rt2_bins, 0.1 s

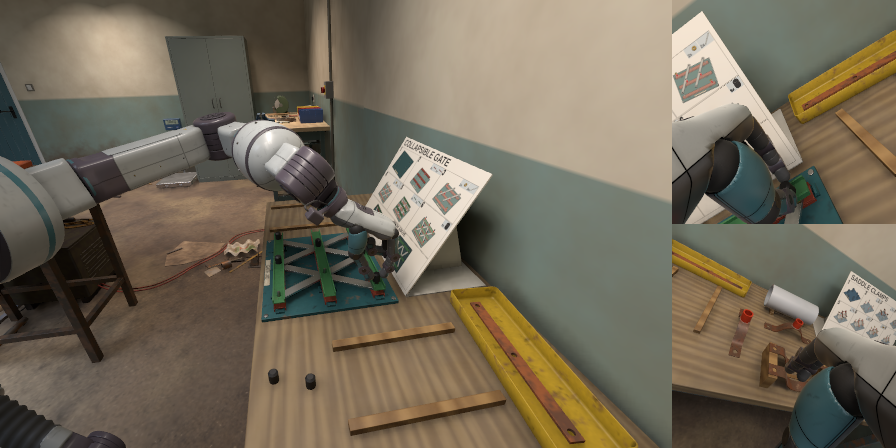R 629 -171 171, 0 0 -100, 100 0 0, 119, tips 21 -14 152, 30 130 154, 6 130 155. L 812 340 54, 8 2 -100, -94 -33 -8, 1, tips 21 -45 152, 24 -75 154, 9 -56 78. Camera 826 -196 424, -16 89 -43, 99 17 -2

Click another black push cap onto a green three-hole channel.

0 128 128 128 128 128 128 0 128 128 128 128 128 128 128 128 128 128 128 126 128 129 128 255 128 126 127 128 130 127 128 128 128
